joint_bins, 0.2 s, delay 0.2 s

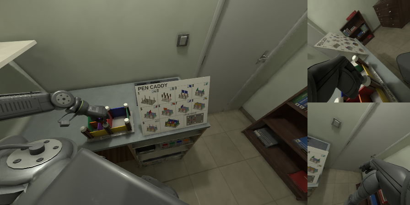R joints -23 134 46 93 111 -69 35, 525 -266 486, 0 0 -100, 100 0 0, 81, tips 13 -11 103, 18 89 104, 3 90 105, -10 90 102, -24 88 86. L joints 58 117 -87 131 122 -37 -65, 275 369 136, 1 0 -100, -58 81 -1, 0, tips 17 -37 68, 15 -39 104, 5 -37 62, -9 -33 56, -18 -32 50. Torso joints 852. Base. Head 23 49. Camera 123 30 600, 61 26 -75, 39 -92 0

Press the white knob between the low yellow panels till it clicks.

128 128 128 128 128 128 128 255 128 128 128 128 128 128 128 128 128 128 128 128 128 128 128 128 127 127 127 128 129 127 1 128 128 128 128 128 128 128 128 128 128 128 128 128 128 128 128 128 128 128 128 128
